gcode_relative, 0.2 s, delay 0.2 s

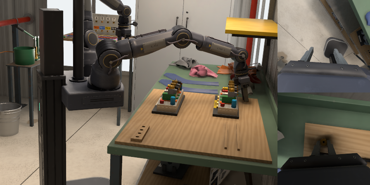R 728 -354 28, 23 -9 -97, -39 -92 0, 23. L 336 359 168, 0 0 -100, 18 -98 0, 70. Base. Camera -491 -1883 562, 37 89 -27, 93 -38 4

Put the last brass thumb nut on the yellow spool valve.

T1 G91 G1 X0.1 Y-0.1 Z16.7 A0.0 B0.0 C0.0 S16.2
